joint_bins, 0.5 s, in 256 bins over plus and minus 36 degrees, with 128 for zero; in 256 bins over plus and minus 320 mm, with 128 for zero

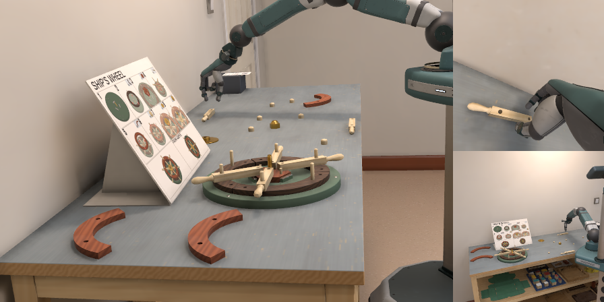R joints 45 60 56 26 8, 617 -522 65, 6 6 -100, 63 -78 0, 20, tips 15 23 124, 15 71 125, 7 44 74. Torso joints 597. Base. Camera 1209 1491 417, -29 -92 -25, -95 32 -7

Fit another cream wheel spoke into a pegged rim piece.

125 139 109 137 128 52 128 128 128 128 128 128 128 128 128 128 128 128 128
